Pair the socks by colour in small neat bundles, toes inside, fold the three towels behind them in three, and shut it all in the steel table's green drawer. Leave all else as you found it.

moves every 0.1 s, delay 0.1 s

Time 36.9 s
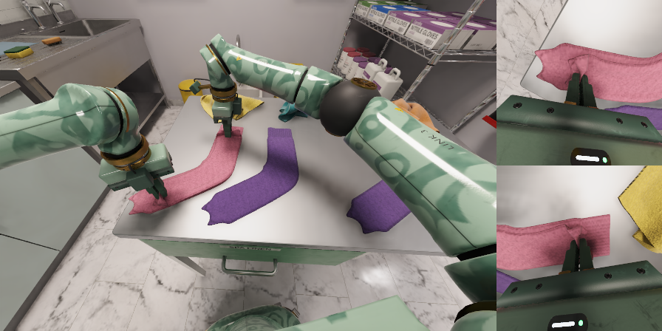C550 R484589356500600500510500600004e543539314 L447588301500600500591500541003e384540266 E488550

R501500501500500500510 L499499499500500500510
R501499502500500500515 L498499498500500500516
R501499503 L497499498
R500499503500501500510 L496499498501500500510
R500499503 L496499498
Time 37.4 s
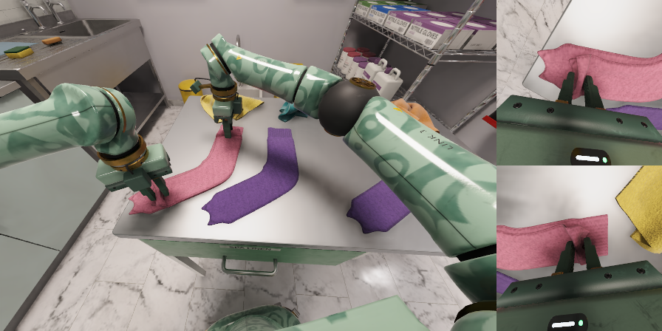C550 R484589357500600500510500600029e543539314 L446588301500600500591500541029e383539266 E488550

R500499503500501500510 L497499497500501500509
R501499503 L497499498
R501499503500500499509 L497499498500500501510
R500499503 L496500498
R500499502500501500510 L496499497500500500510
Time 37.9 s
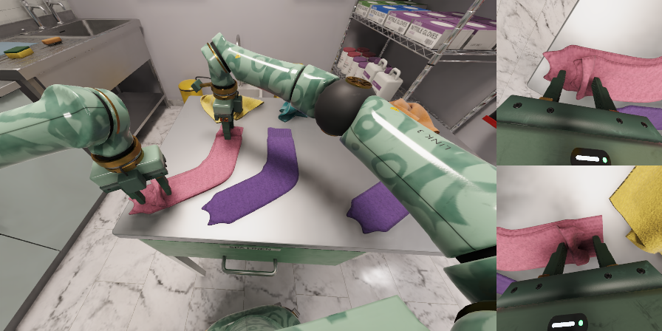C550 R484589359501600500511500599048e541538313 L444588300500600500592500540048e382539264 E488550

R501499503 L497499497500501500500
R501499503 L498499498
L498500499
hold
hold
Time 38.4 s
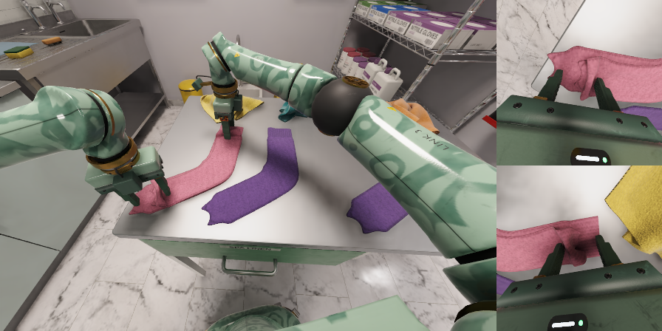C550 R484589360500600500512500599058e539538313 L443588299500600500592500540058e381539263 E488550

hold
L502499501500500500513
L504498502500500500526
L505498502
L506498502500499500513
L506499503
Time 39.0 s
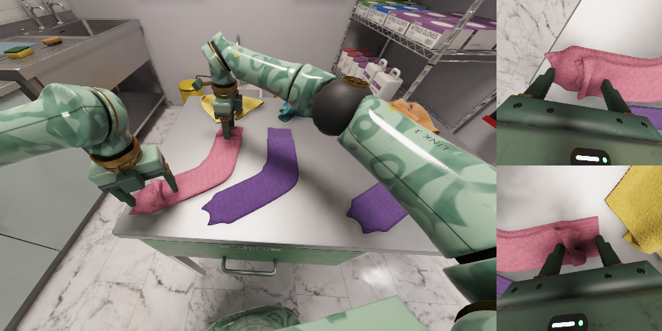C550 R484589360500600500512500599058e539538313 L444588300500600500592500540097e382539264 E488550

L505499503500499499513
L505499503
L505498502500500500500
hold
L501499500
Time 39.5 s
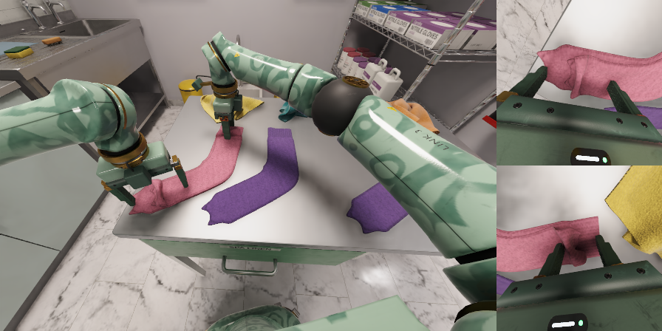C550 R484589360500600500512500599058e539538313 L447587302500600500591500541110e384539266 E488550

hold
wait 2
L500501499
L500502499
L500502500
L500502500
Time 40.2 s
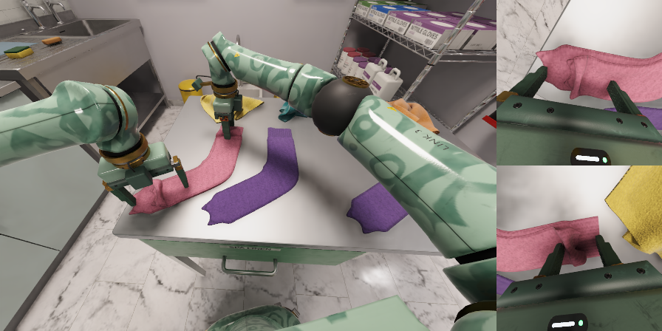C550 R484589360500600500512500599058e539538313 L447588302500600500591500541110e384539266 E488550

L500502499
L500502499
L500502499
L500502500
L500502500
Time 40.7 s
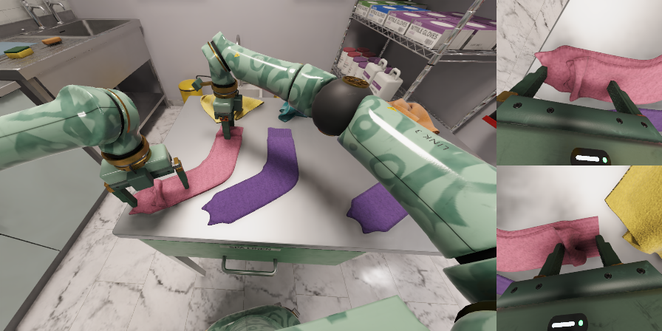C550 R484589360500600500512500599058e539538313 L447589302500600500591500541110e384540266 E488550

L500502499
L500502499
R500499500
hold
hold
L501502500499500501492
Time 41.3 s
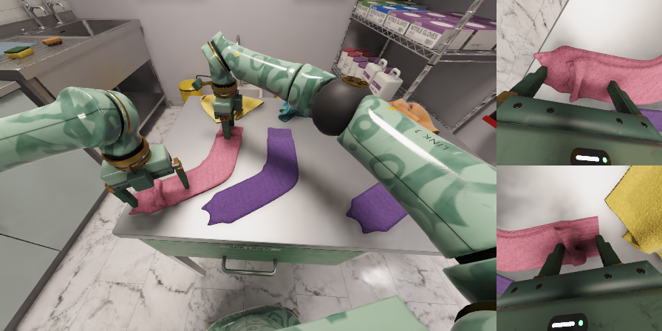C550 R484589360500600500512500599058e539538313 L447589302501600501591499541110e384541266 E488550

L503502500
L504502500499500501492
L504502501
L504502501500500501493
L504502501
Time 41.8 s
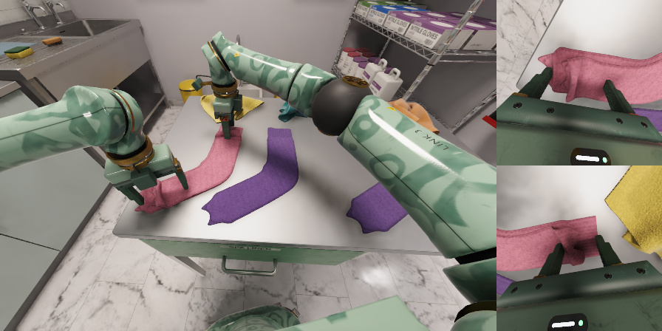C550 R484589360500600500512500599058e539538313 L448589303501600500591499541087e385541267 E488550

L504502501499500501492
L504502501
L504502501499500500492
L504502501
L504502501500500501493
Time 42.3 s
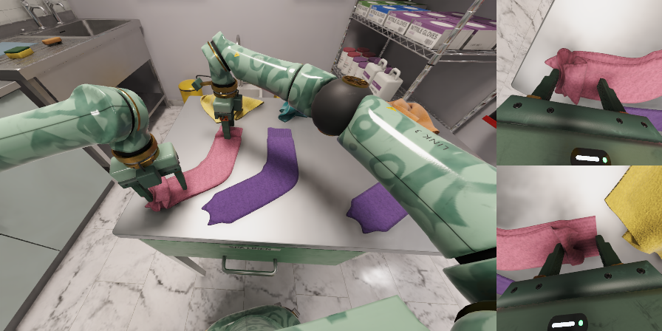C550 R484589360500600500512500599058e539538313 L450589304501600500591499541070e386540269 E488550

L505502501
L505502501500500501492
L504502501
L504502501499500500492
L504502501
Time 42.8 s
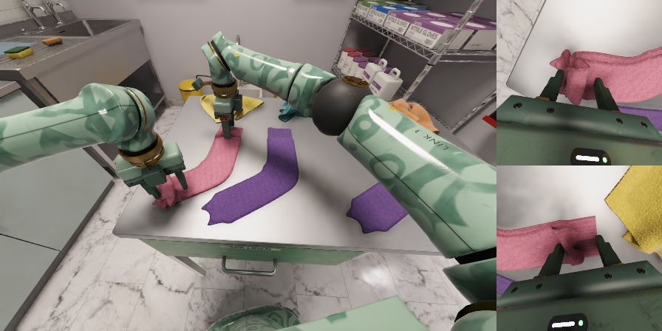C550 R484589360500600500512500599058e539538313 L452589305501600501591499541047e388540270 E488550

L505502500500500501493
L505502500500500501500
L504502501499500501490
L504502501499500500490
L504502501500500500494
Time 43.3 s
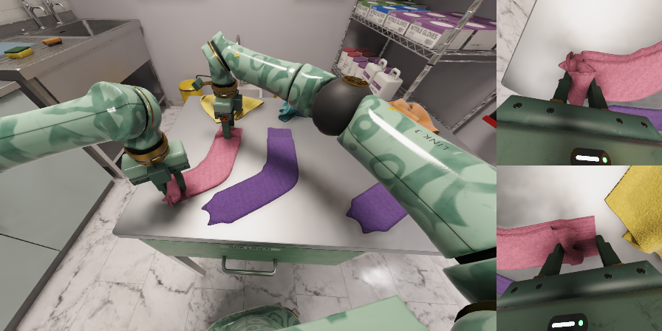C550 R484589360500600500512500599058e539538313 L454589305500600500591500541029e390540272 E488550

L505502501
L505502501500500501490
L504502501
L504502501499500500494
L505502501
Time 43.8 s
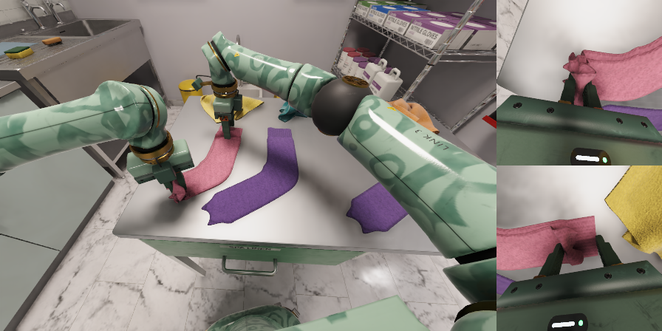C550 R484589360500600500512500599058e539538313 L456589306500600500591500541009e392540274 E488550

L505502501500500500495
L505502501500500500495
hold
L502502500
hold
